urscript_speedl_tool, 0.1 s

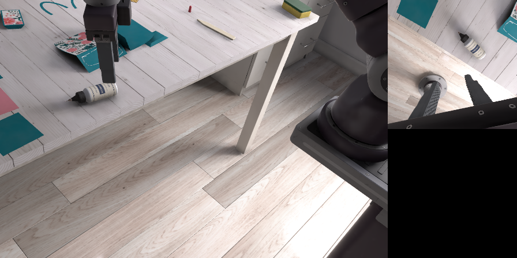R -77 450 633, 12 99 8, -5 -8 100, 52. Camera 614, 13 67 73, 98 -18 0

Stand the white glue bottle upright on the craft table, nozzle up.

speedl(in_tool([0.062, 0.079, 0.056, -0.05, -0.13, -0.70]), a=5)
rq_move(134)
